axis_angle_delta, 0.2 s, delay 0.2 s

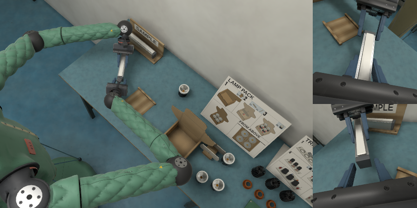R 687 136 92, 61 59 -53, 70 -71 1, 48. L 754 203 104, -51 -51 -69, -71 71 -1, 32. Base. Camera 329 -516 1470, 29 28 -92, 77 -63 5

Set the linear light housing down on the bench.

right position: -1.5 -1.5 0.5; rotation: 0.57 0.82 -0.04 0.5
left position: 0.0 0.0 0.1; rotation: 0.79 -0.59 -0.13 0.1; gripper: 0.0
base: 0.0 0.0 0.0
